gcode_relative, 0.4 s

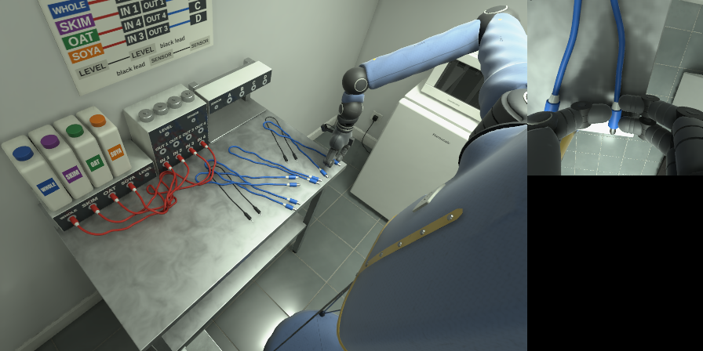R 429 -498 3, -5 1 -100, -3 -100 -1, 7, tips 0 -16 156, 15 13 158, -15 15 158. Base. Camera 244 391 898, 31 -55 -77, -80 -59 10

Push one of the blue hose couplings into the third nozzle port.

G91 G1 X0.5 Y0.1 Z0.2 A0.0 B0.0 C0.0 S0.0
M100 (thumb) 0.0 0.3 0.2
M100 (index) 0.0 -1.7 0.4
M100 (middle) 0.0 -1.7 0.1
